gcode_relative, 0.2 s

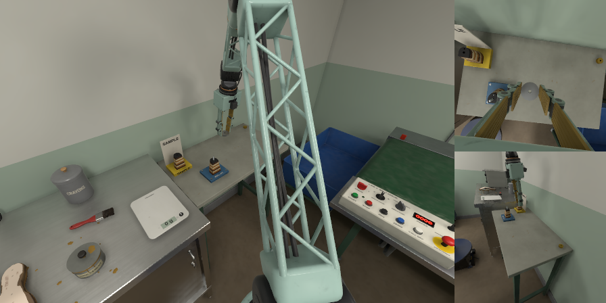R 777 -481 205, 16 -2 -99, -2 -100 2, 50. Camera 45 152 779, 59 -53 -60, -67 -74 0

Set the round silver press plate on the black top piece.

G91 G1 X-22.7 Y49.7 Z-1.3 A0.0 B0.0 C0.0 S42.6
